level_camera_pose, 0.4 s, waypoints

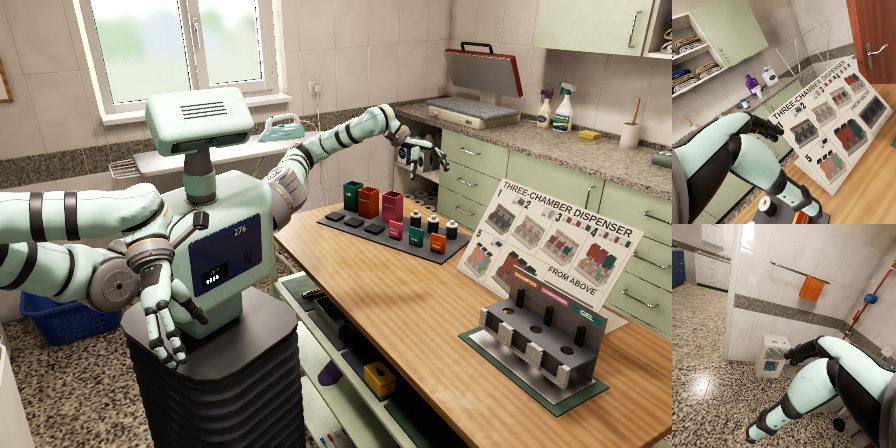R -213 420 534, 46 88 -12, -6 -11 -99, 81, tips 13 -10 103, 18 89 104, 3 90 105. L 248 452 1276, 23 92 -32, -97 19 -17, 81, tips 13 10 103, 18 -89 104, 3 -90 105. Base. Camera 760, -1 43 90, 100 3 0
R447605383546588488494489401081t500500500i500500500m500500500 L562613569523592468403519483081t500500500i500500500m500500500 B500500500

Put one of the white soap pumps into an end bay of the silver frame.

L551613575509590458402500478081
